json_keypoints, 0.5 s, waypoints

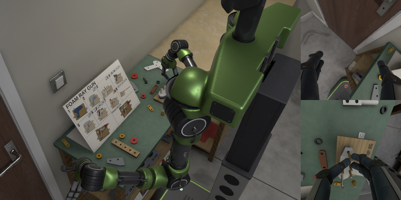R 448 -378 91, -22 6 -97, -94 -27 20, 0, tips 0 -9 145, 12 9 147, -12 7 146. L 421 459 180, 45 21 -87, 61 -78 13, 126, tips 0 75 145, 12 -74 147, -12 -74 147. Base. Camera -132 779 1281, 36 -58 -73, -83 -55 3
{"right": {"points": [475.2, -384.6, 207.5, 457.8, -374.9, 88.7, 439.0, -380.3, 92.7], "thumb": [0.0, -8.6, 145.2], "index": [11.5, 9.4, 146.9], "middle": [-11.5, 6.6, 145.6]}, "left": {"points": [366.5, 433.7, 284.2, 465.0, 401.5, 189.3, 376.1, 515.9, 170.7], "thumb": [0.0, 75.2, 145.4], "index": [11.5, -74.0, 146.6], "middle": [-11.5, -74.1, 146.5]}, "base": [0.0, 0.0, 0.000]}

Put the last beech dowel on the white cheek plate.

{"right": {"points": [477.3, -384.7, 188.7, 458.6, -375.1, 70.1, 439.8, -380.6, 74.3], "thumb": [0.0, -5.4, 144.0], "index": [11.5, 4.6, 145.0], "middle": [-11.5, 6.7, 145.6]}, "left": {"points": [366.7, 433.6, 284.2, 465.1, 401.3, 189.3, 376.2, 515.7, 170.7], "index": [11.5, -74.1, 146.5]}, "base": [0.1, 0.1, 0.000]}
